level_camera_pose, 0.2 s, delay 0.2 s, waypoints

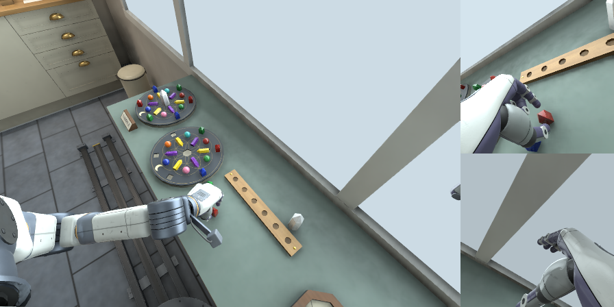R 338 237 155, 0 100 0, 81 0 59, 96, tips 15 -12 123, 21 106 124, 4 106 125, -13 107 122, -28 104 102. L -53 595 244, 4 100 6, -53 7 -85, 18, tips 15 -24 124, 15 -70 126, 6 -43 74, -10 -40 66, -22 -39 59. Camera 632, 0 79 61, 100 1 0
R585559289500600500581500559096t500500500i500500500m500500500r500500500l500500500 L487649311504600506447507415018t500500500i500500500m500500500r500500500l500500500

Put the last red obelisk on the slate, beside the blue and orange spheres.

L487652311504600506447507416008t500494500i500509500m500500499
